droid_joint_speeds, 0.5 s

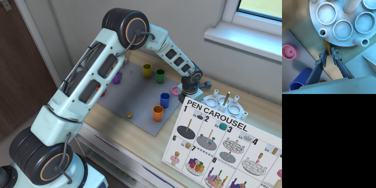R joints 4 55 -16 90 23 30 -8, 594 -161 26, 13 -6 -99, -40 -92 0, 20. Torso joints 340. Base. Camera -7 -331 822, 53 40 -74, 57 -82 -4

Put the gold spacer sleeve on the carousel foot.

[-0.05, -0.06, -0.01, 0.08, 0.00, -0.02, 0.03, 0.88, 0.000, 0.000, 0.000, 0.000]
